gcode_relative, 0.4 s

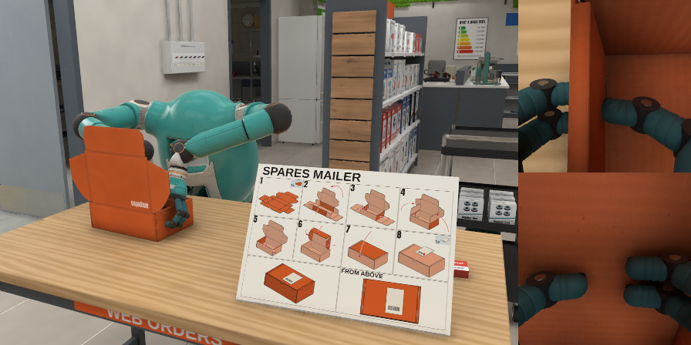R 520 49 -3, 1 3 -100, -100 8 -1, 25, tips 0 -21 125, 12 22 125, -12 21 126. L 589 147 26, 52 -2 -85, -22 -97 -11, 6, tips 0 6 126, 12 -18 129, -12 -16 128. Base. Camera 1725 822 501, -92 -31 -24, -32 95 -1

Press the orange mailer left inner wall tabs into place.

T1 G91 G1 X0.0 Y0.0 Z0.0 A0.0 B0.0 C0.0 S36.6
T2 G91 G1 X0.1 Y0.3 Z-1.7 A0.0 B0.0 C0.0 S0.0
